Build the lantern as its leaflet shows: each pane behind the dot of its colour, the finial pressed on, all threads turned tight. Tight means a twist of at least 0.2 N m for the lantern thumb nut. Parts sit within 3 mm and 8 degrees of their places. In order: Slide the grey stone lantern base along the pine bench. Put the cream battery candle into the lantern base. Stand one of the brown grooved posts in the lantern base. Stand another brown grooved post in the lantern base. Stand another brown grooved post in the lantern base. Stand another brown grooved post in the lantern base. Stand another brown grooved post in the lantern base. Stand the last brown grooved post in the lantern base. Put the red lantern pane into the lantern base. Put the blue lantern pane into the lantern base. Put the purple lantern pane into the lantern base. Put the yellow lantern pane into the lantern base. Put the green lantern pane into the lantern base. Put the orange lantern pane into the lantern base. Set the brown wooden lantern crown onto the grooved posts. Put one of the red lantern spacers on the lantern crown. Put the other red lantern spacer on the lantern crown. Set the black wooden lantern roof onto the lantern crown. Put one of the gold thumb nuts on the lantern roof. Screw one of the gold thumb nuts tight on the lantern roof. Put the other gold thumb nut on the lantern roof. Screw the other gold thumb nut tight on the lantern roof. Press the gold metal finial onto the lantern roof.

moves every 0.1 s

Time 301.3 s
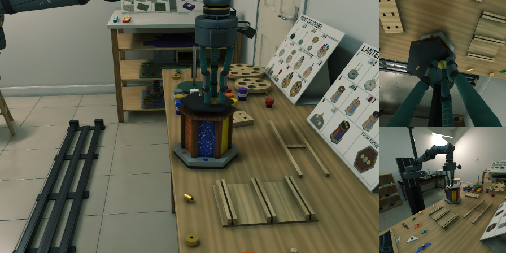C526 R515588478501600501581500441025e458516462

R501500501501556500500
R501500501500556500500
R501500501500555500500
R501500500501552500500
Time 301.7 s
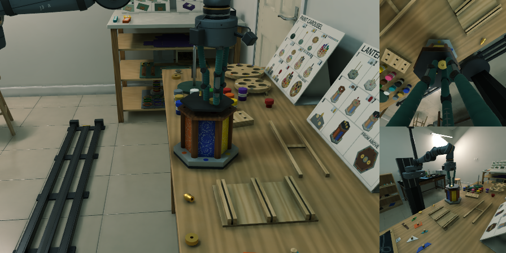C526 R515588478501600500511500401025e458520463

R501500500501533500500
hold
R501500500500502500500
hold
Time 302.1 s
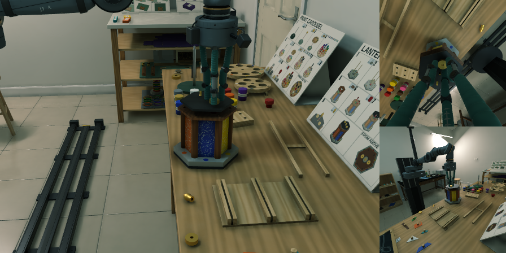C526 R515588478501600501491501400025e458522463

hold
R501500500500476500510
R500500500500453500507e499492499
R500500500500444500500
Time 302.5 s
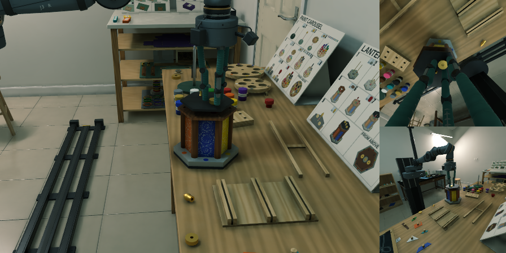C526 R515588478500600501535501406032e458520463

R500500500500444499500
R500500499500444499500
R500500499500445500500
R501500500500444500500
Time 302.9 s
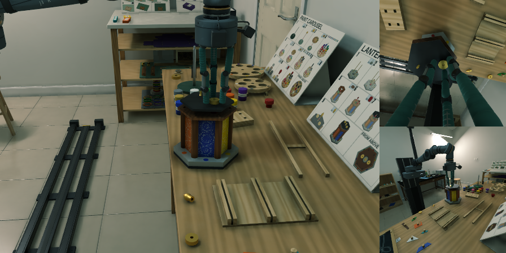C526 R515588478500600501593500464032e458516462

R501500499500444499500
R500500500500444499500
R499499501500444499500
R500500500500444500500
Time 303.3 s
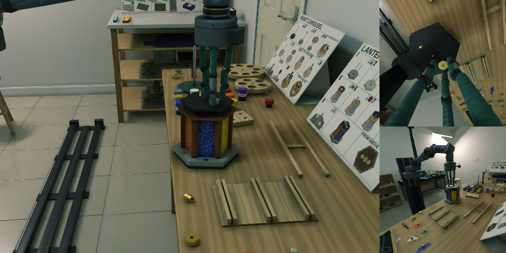C526 R515588479501600501588499547032e459513460

R501500499500445500500
R501500499500445500500
R500500501500444500500
R499500501500444499500
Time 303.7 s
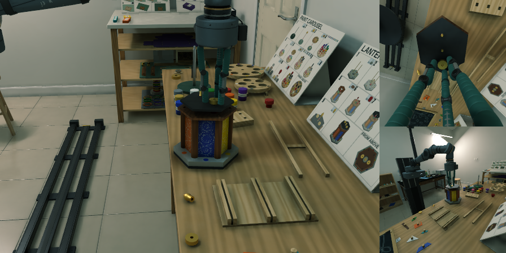C526 R516589478500600501524499597032e460515458

R500500500500445499500
R500499499499444500500
R500500500499444500500
R499501501500444500500
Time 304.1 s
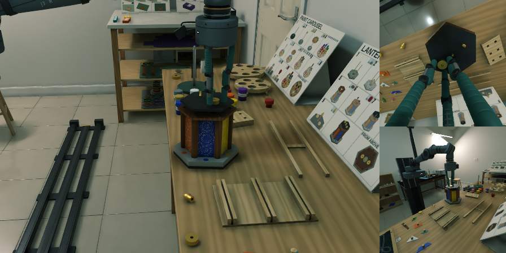C526 R516588479500600501443500582032e460515458

R499500499500444500500
R500500499499445500500
R500500500499444500500
R500500501500444500500
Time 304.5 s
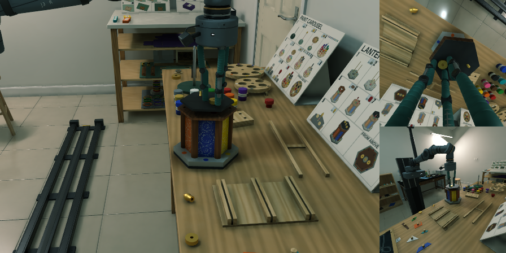C526 R516588478500600500401500512032e460516458

R499500500500444500500
R499500499499444499500
R500500500499444499500
R500500500500445500500
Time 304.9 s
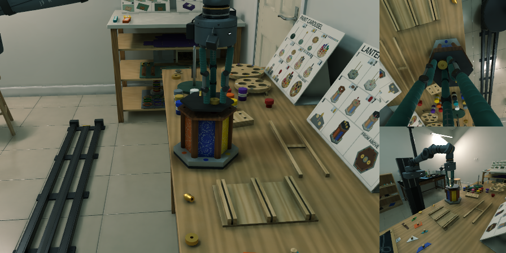C526 R515588478501600500425501434032e459514457

R500501500500448500500
R500500500499467500500
hold
R500500501500499500500
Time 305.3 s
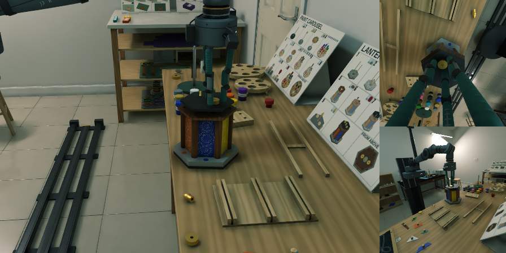C526 R515588478501600500456500410032e460514457

hold
R500500499500504500489
R500500500500523500500
R500500501500544500500
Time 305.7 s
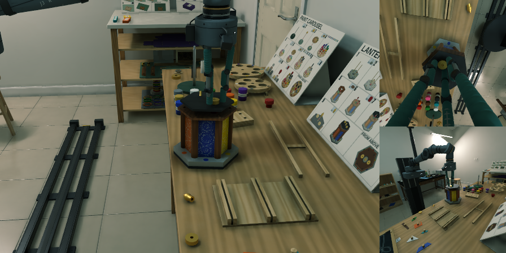C526 R515588478501600500436501423026e460514457

R500500501501554500500
R500500500501556500500e501502498
R500500500501556500500
R500500500501556501494
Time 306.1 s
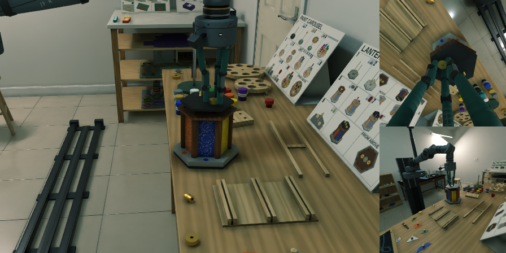C526 R515588478501600500400501496025e459515457

R500500500501556501500
R500500500500556500500
R500500500500555500500
R500500500501556500500
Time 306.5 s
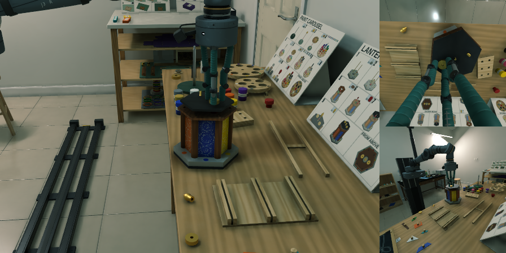C526 R516588478501600500431500572025e460515458

R499500500501556500500
R499500500501556500500
R499500500501556500500e502500499
R500500500501556501500
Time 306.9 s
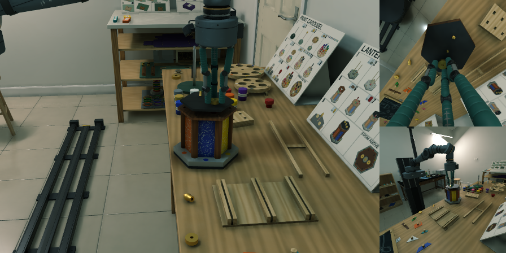C526 R516588478501600500508500600025e459514458

R500500500501556501500
R500500501500556500500
R500500501500556500500
R500500501501555500500
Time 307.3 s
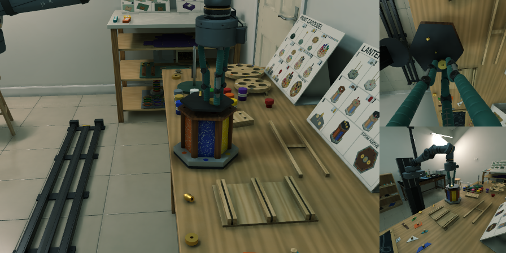C526 R516589478500600501580499560025e459515459

R500500501501556500500
R500500501500556500500
R500500501500556500500e499498502
R500500501501556500500
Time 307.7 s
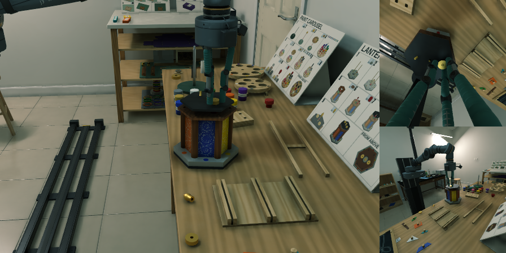C526 R515589478501600500598499480025e459514460

R500500500501555500500
R500500501500555500500
R500500501500556500500
R500500500501556500500
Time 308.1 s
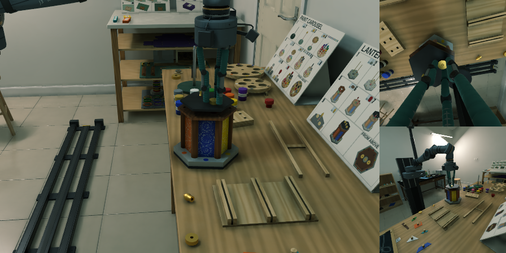C526 R515589478501600500550500414025e458515462

R501500500501556500500e500514504
R501500500500552500500
R501500500500532500500
R501500500500511500500
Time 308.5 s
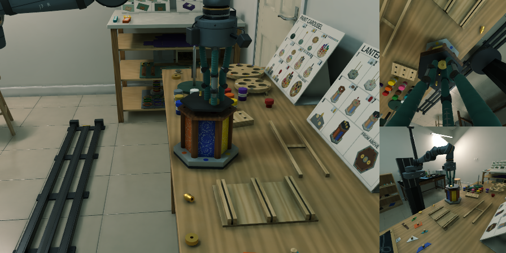C526 R515589478501600500492500400025e458519464

hold
hold
R500500500500477500510
R500500500500453500507
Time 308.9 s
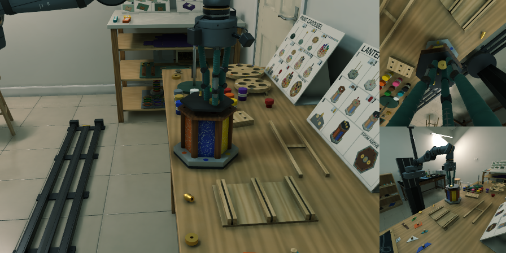C526 R515589478501600500516500401028e458519463

R500500500500444500500
R501500499500444500500
R500500499500445500500
R500500499500445500500
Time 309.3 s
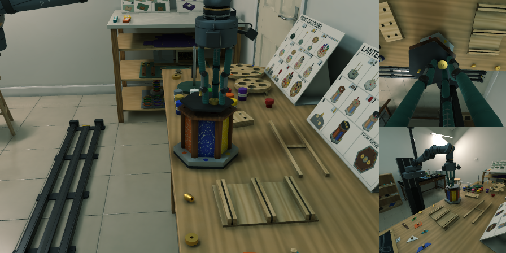C526 R515589478500600501584500446032e458515461

R500500500500444499500
R500500501500444499500
R500500501500444500500
R501500500499445500500
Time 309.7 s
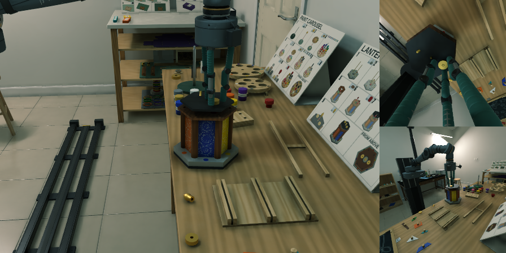C526 R515589478501600501596499528032e459513459

R501500499499445500500
R500500500500444500500
R499500500500444500500
R500500500500445500500
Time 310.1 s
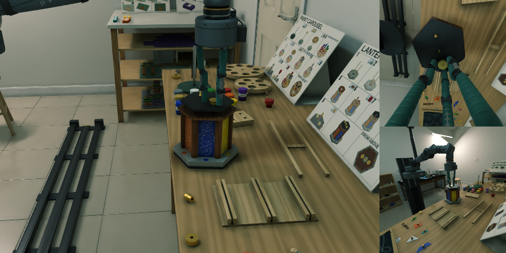C526 R515589478501600500544499590032e459514458

R500500500500444500500
R500501500500444500500
R500500500500444500500
R500500500499445500500
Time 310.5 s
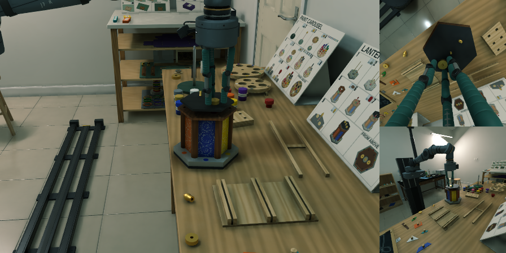C526 R516589478500600501462499592032e460515457

R499500500499444500500
R499500500500444500500
R500500499500445500500
R500500500500445500500
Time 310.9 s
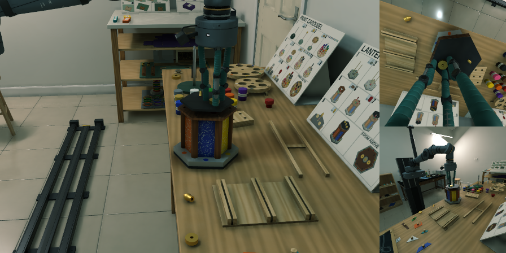C526 R515589478500600501406500533032e460515457

R500500501499444499500
R500500500499444499500
R500500499499444500500
R500500499499445500500
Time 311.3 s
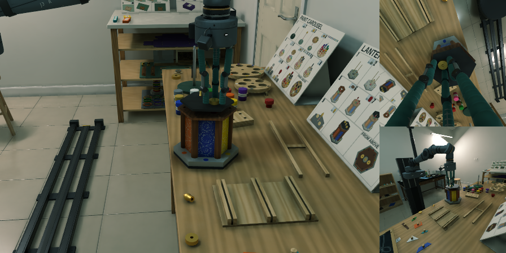C526 R516589478501600500413501451032e460515457

R500500501500445500500
R500500500500448500500
R500500500499467500500
hold
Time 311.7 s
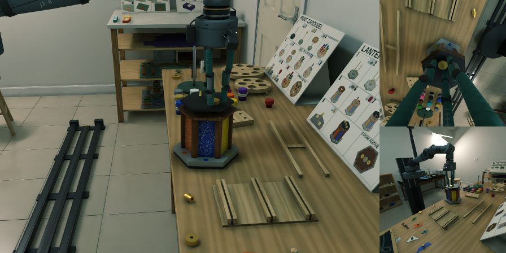C526 R515589478501600500456501410032e460515457

R500500501500499500500
hold
R500500499
R500500499500500500500
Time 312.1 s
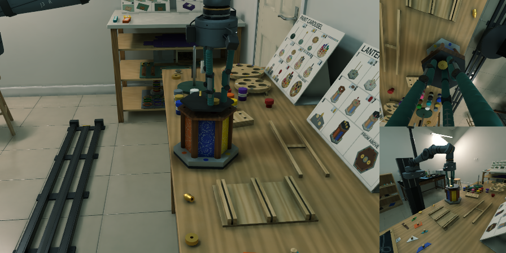C526 R515589478501600500456501410032e460515457

R500500500500504500489
R500500501500523500500
R500500500500544500500
R500500500501554500500
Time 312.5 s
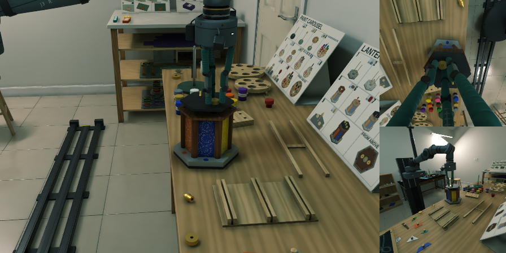C526 R515589478501600500422501438025e460515458

R501500500501556500500
R501500500501556500500e502503499
R501500500501556500494
R501500500501556500500
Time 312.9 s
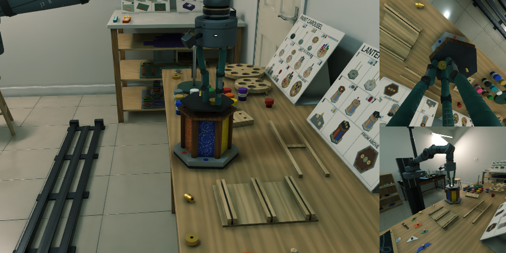C526 R515589478501600500402501517025e460515457

R501500500501556500500
R501500500501556500500
R501500500501556500500
R501500500501556500500
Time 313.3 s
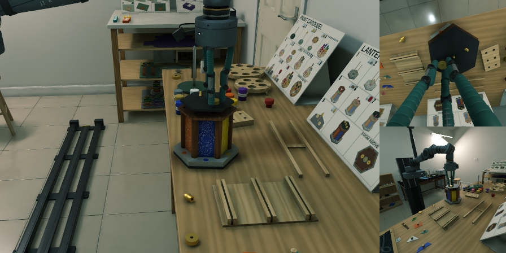C526 R515589478501600500448500585025e459514458

R501500499501555500500
R501500499501555500500e502502498
R501500499501556501500
R500500499501556501500
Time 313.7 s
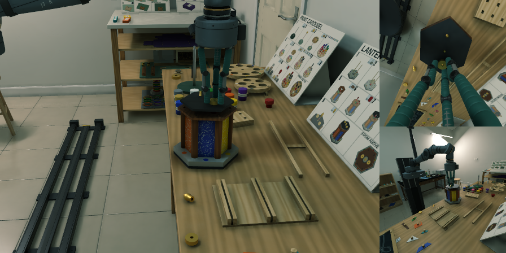C526 R516589478500600501529499596025e460515458

R500500499500556500500
R500500499500556500500
R500500500500556500500
R500500500500555500500
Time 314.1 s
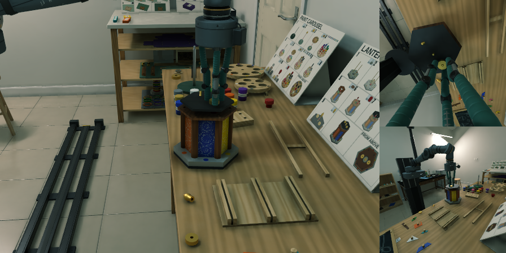C526 R516589478501600501591499542025e459514459

R500500500500555500500
R500500500501556500500
R499500500501556500500e499497503
R499500500501556501500
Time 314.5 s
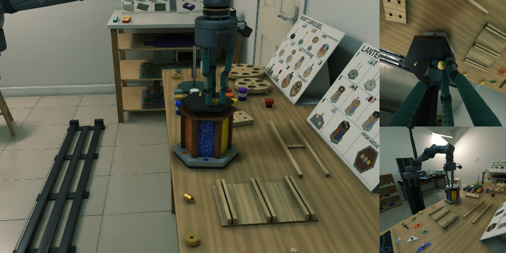C526 R516589478501600501592499460025e458513461

R499500500501556501500
R499500500500556500500
R499500501500556500500
R499500501500556501500
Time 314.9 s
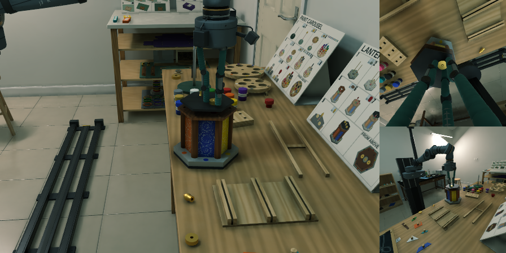C526 R516589478501600500541500409025e458515462

R500500501501552501500
R500500501501532500500
R500500501500511500500
hold
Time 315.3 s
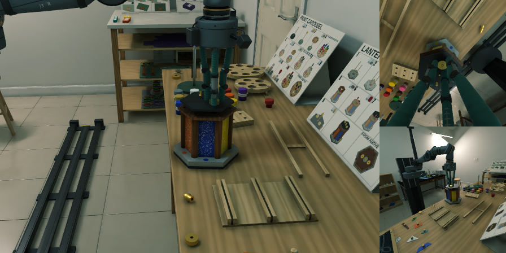C526 R515589478501600500492500400025e458519463

R500500501500500500500
hold
hold
R500500500500476500510
R500500500500453500507
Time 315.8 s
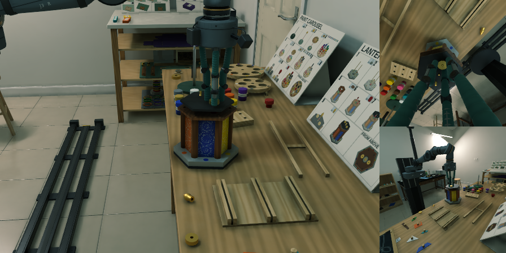C526 R515589478501600500506500400027e458518463

R500500499500445500500
R501500499500444500500
R501500499500444500500
R501500500500444499500
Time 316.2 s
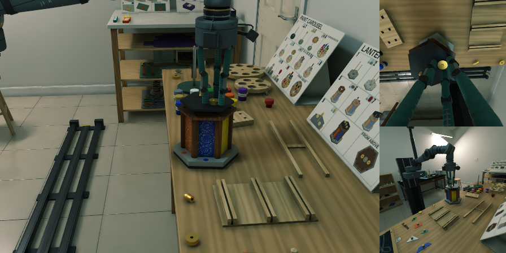C526 R515589478500600500578500438032e459515461

R500500500500445499500
R500499500500444500500
R500499500500444500500
R500500500500445500500
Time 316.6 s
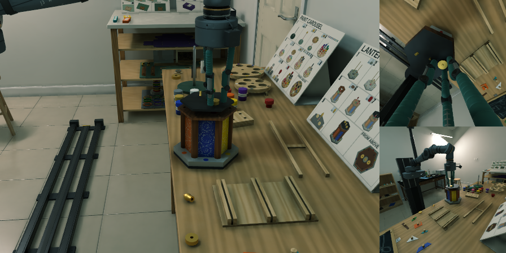C526 R515589478501600500599499517032e459514459

R500500500500444500500
R500500500500444500500
R500501500500444500500
R500501500500445500500
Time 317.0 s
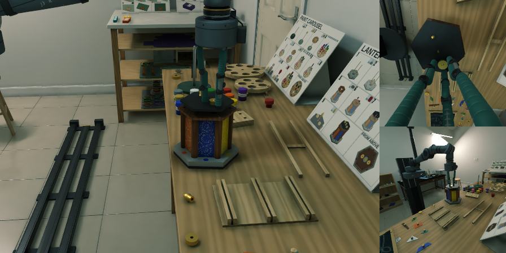C526 R515589478500600501553499585032e460514458

R500500501500444500500
R500500500499444500500
R500500499499444500500
R500500500500444500500
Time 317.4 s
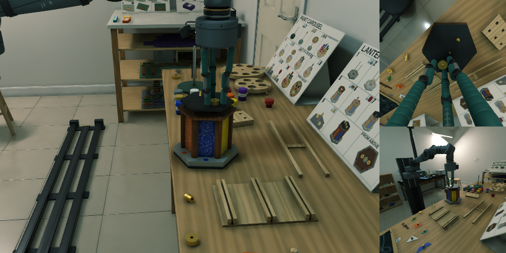C526 R515589478500600500482500598032e460516458

R499500500500444500500
R499500500500444500500
R500499500500445500500
R500500500499445500500
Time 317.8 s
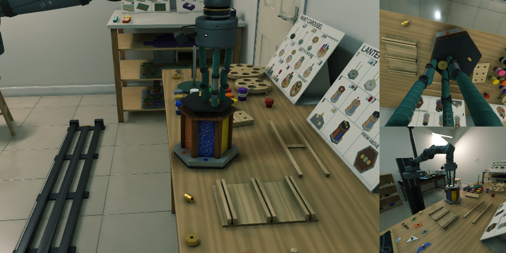C526 R515589478500600501409500542032e460516457

R500500500499444499500
R499501500500444500500
R500500499500444500500
R500500500499444500500
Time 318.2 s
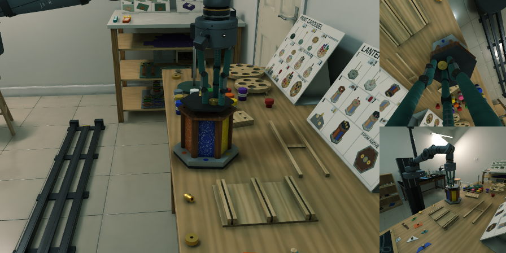C526 R515589478501600501408501460032e460515457

R500500501499444500500
R500500501500448500500
R500500500500468500500
hold
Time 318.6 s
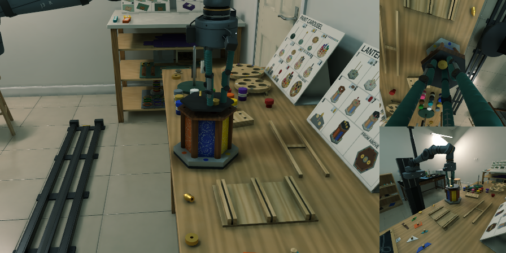C526 R515589478500600500455501410032e460515457

R500500500
R500500500500500499500
hold
R500500499500500500500
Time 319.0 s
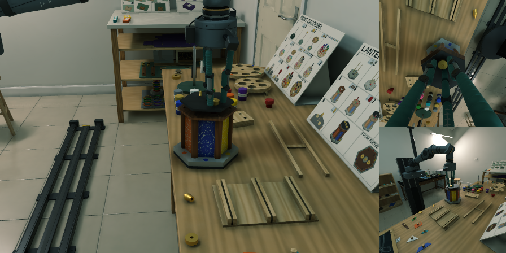C526 R515589478501600500457501410032e459514457

R500500500
hold
R500500501500503500480
R500500500500521500500
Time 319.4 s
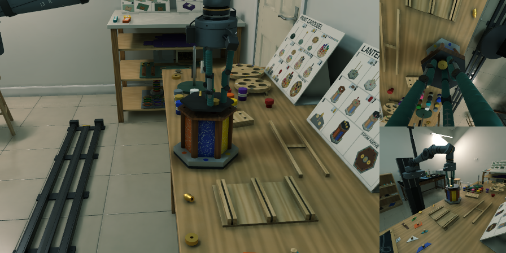C526 R515589478501600500455501411031e459515457

R500500500500540500500
R499500500501548500500
R499501500501549500500
R499502500501550501500
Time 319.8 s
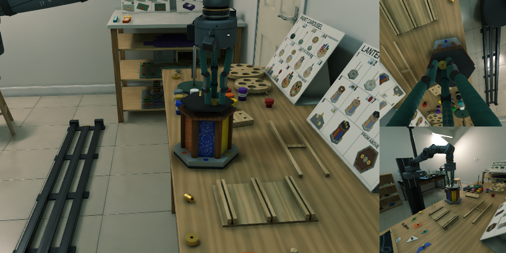C526 R516589478502600500410502457025e459514457

R499504500501550501500
R499505501501549501500
R499506501501550501500
R499505501501550501500
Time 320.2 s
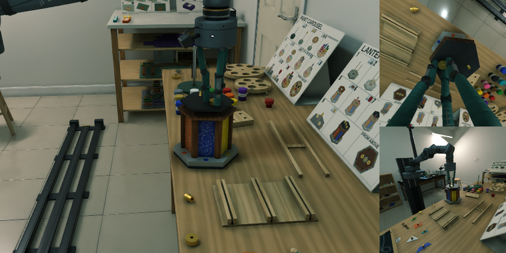C526 R515589478501600500405501531024e459514458

R499505501501549501500
R500505501500549501500
R500505501501550501500
R500505501501550500500
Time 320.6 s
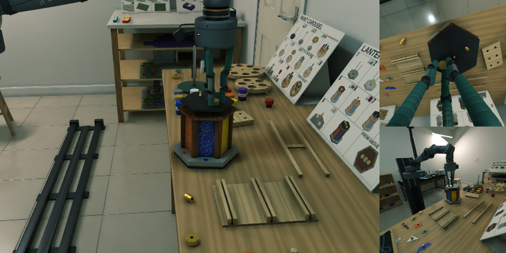C526 R515589478501600500451500587024e459514459

R500505501500550500500
R500505501500550501500
R500505501501549501500
R500505501501549500500
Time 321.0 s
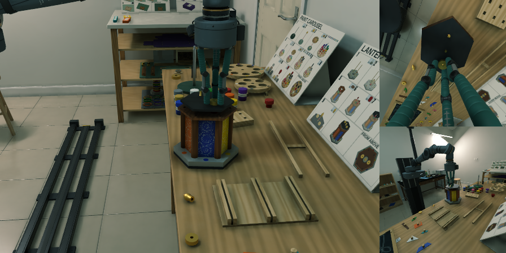C526 R515589478501600500524500597024e459514460

R500505500501550500500
R500504500501550501500
R500505500500550501500
R500505500500550501500
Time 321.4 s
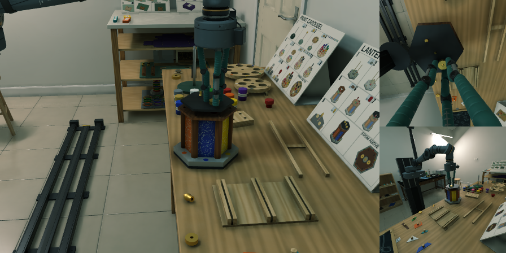C526 R515589478501600500583499555024e458515462

R500505500501550501500
R500504500501549500500
R500504500500538500500
R500505500500525501500
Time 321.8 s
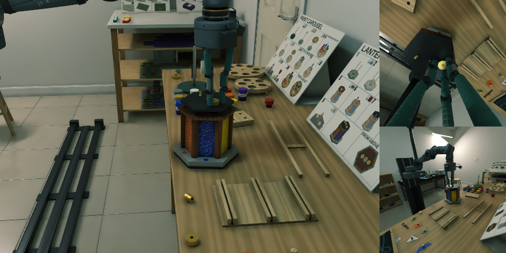C526 R515589478502600500600498491024e457517463

R500505500500519501500
R500505500500518501500
R500505500500518501500
R500504500500518501500
